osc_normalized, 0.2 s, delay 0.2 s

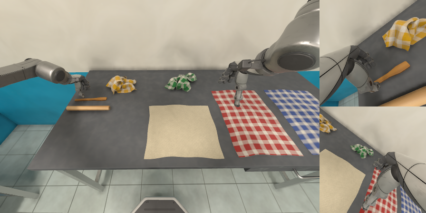R 483 -248 1082, 0 0 -100, 100 0 0, 104, tips 9 -10 133, 25 112 135, 7 113 135, -11 113 131. L 713 449 872, 0 0 -100, -100 -6 0, 49, tips 13 -18 134, 25 -83 136, 6 -84 135, -11 -85 131. Base. Head 0 48. Camera 134 1 1387, 67 0 -75, 0 -100 0

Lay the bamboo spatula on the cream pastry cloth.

[0.000, 0.000, 0.000, 0.000, 0.000, 0.000, -1.00, 0.000, 0.000, 0.000, 0.000, 0.000, 0.000, 0.000, 0.000, 0.000, 0.000, 0.000, 0.000, 0.002, -0.004, -0.067, 0.000, -0.013, 0.000, 0.43, 0.006, -0.107, -0.019, -0.006, 0.053, -0.012, 0.000, 0.031, -0.006, 0.000, 0.013, 0.000, 0.000, 0.000, 0.000, 0.000, 0.000]
